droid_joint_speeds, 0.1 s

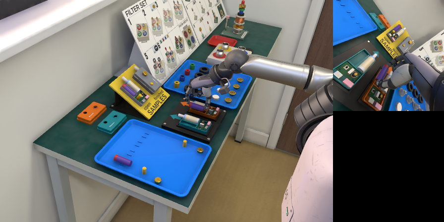R joints 120 120 59 112 -109 -55 8, 363 -466 54, 0 1 -100, 98 -18 0, 30, tips 12 9 105, 13 68 105, 5 37 55, -8 35 50. Torso joints 730. Base. Camera 259 443 697, 17 -78 -60, -96 -26 6

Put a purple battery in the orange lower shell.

[-0.01, 0.00, 0.00, -0.01, 0.01, 0.01, -0.02, 0.81, 0.000, 0.000, 0.000, 0.000, 0.000, 0.000, 0.000, 0.000, 0.000, 0.000, 0.000, 0.000, 0.000, 0.000, 0.000, 0.00]
